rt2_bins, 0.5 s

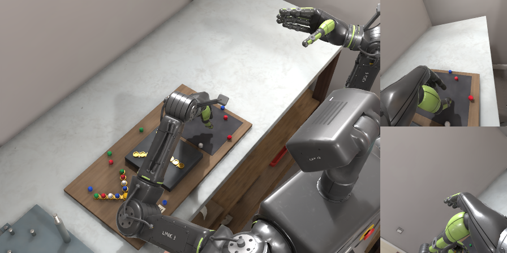R 368 -256 358, 30 95 6, 95 -30 7, 96, tips 15 -12 123, 21 106 124, 4 106 125, -13 107 122, -28 104 102. L 450 -55 74, -21 -25 -95, -74 67 -2, 10, tips 15 -29 124, 15 -64 125, 6 -44 74, -10 -41 64, -21 -39 59. Camera -157 536 1093, 48 -41 -78, -65 -76 0

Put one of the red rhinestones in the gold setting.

0 128 128 128 128 128 128 0 128 128 128 128 128 128 128 128 128 128 128 128 128 128 128 129 86 113 115 146 147 229 128 128 128 128 128 128 128 128 128 128 129 129 128 128 128
